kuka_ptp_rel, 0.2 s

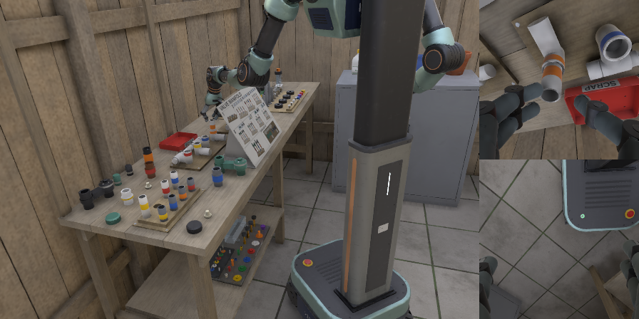R joints -40 0 92 0 -52 -90, 120 -236 750, 0 0 -100, 0 100 0, 126, tips 0 -75 146, 12 74 147, -12 74 147. L joints 20 14 66 9 -66 -74, 597 383 919, 35 11 -93, -35 94 -2, 34, tips 0 24 145, 12 -25 147, -12 -28 147. Torso joints 918. Base. Camera -944 830 1451, 84 -32 -43, -39 -92 -8

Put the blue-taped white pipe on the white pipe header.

R: PTP_REL {A1 0.01, A2 -0.04, A3 0.03, A4 -0.06, A5 -0.05, A6 0.01}
L: PTP_REL {A1 -3.79, A2 3.70, A3 7.29, A4 0.90, A5 -4.47, A6 8.42}
L: GRIP(44.2)
L: SET_index({index_x 0.0, index_y 1.3, index_z 0.1})
L: SET_middle({middle_x 0.0, middle_y 1.5, middle_z 0.1})
